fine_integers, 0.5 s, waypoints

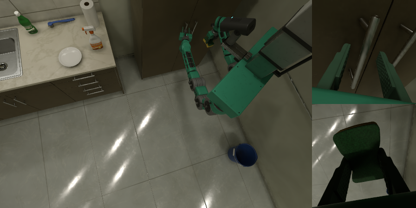R 385 -370 119, 0 0 -100, -37 -93 0, 46. L 623 -304 136, 60 -79 -16, -80 -61 0, 48. Base. Camera 135 743 1392, 13 -25 -96, -71 -70 9
38483,-36953,11854,-30843,5968,28,4618,62340,-30426,13629,18193,-9019,15552,4846,0,0,0

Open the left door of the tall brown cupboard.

38484,-36973,11848,-30830,5966,38,4380,63359,-31647,13398,18191,-9044,15547,2946,3,-2,0
